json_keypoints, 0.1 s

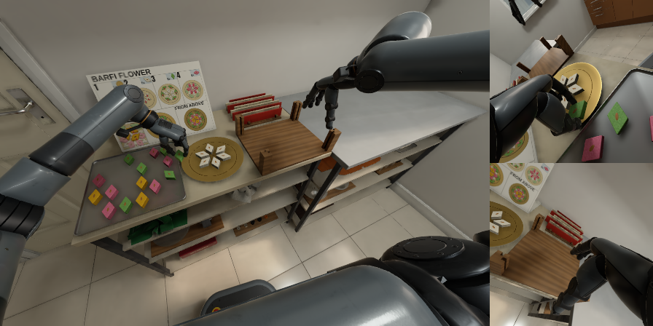R 498 -346 229, 0 0 -100, 100 0 0, 96, tips 17 -13 122, 29 106 123, 6 107 125, -18 107 121. L 617 107 64, 0 1 -100, 16 99 1, 15, tips 16 -23 123, 25 -66 125, 6 -43 66, -13 -41 60. Camera 127 -20 497, 65 -17 -74, -25 -97 0
{"right": {"points": [498.1, -346.5, 349.0, 440.0, -346.5, 229.1, 556.0, -346.5, 229.0], "thumb": [16.8, -12.7, 121.9], "index": [29.1, 106.0, 123.5], "middle": [5.6, 107.0, 124.6], "ring": [-18.0, 106.8, 121.1]}, "left": {"points": [617.0, 106.1, 183.7, 619.4, 124.3, 63.8, 613.8, 90.0, 63.5], "thumb": [16.2, -23.2, 123.3], "index": [25.2, -65.6, 125.0], "middle": [5.6, -43.5, 66.4], "ring": [-13.3, -41.1, 59.5]}}

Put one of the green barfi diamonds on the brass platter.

{"right": {"points": [497.9, -346.5, 349.1, 439.9, -346.4, 229.2, 555.9, -346.6, 229.1]}, "left": {"points": [612.0, 75.4, 177.5, 613.4, 86.1, 57.6, 610.2, 66.3, 57.4], "thumb": [17.7, -30.5, 121.9], "index": [25.3, -58.3, 123.2], "middle": [5.6, -44.5, 64.7], "ring": [-13.3, -42.0, 57.7]}}
